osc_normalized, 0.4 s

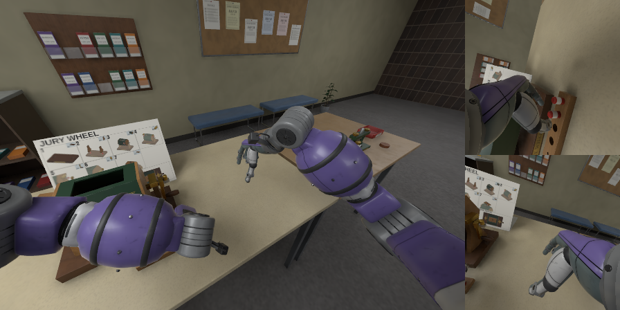R 532 -154 1021, 0 26 -97, 100 2 0, 48, tips 15 4 125, 15 91 125, 6 44 74, -10 41 66. L 464 74 870, 10 52 -85, -98 19 0, 21, tips 15 -22 124, 15 -73 126, 6 -43 74, -10 -40 66. Base. Head -15 35. Camera 165 -22 1349, 79 -21 -57, -25 -97 0

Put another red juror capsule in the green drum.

[0.000, 0.000, 0.000, 0.000, 0.000, 0.000, 0.00, 0.000, 0.000, 0.000, 0.000, 0.000, 0.000, 0.000, 0.000, 0.000, 0.000, 0.000, 0.000, 0.005, 0.034, -0.135, 0.000, 0.000, 0.000, 0.74, 0.002, -0.030, 0.000, 0.004, 0.053, 0.001, 0.000, 0.000, 0.000, 0.000, 0.000, 0.000, 0.000, 0.000, 0.000, 0.000, 0.000]
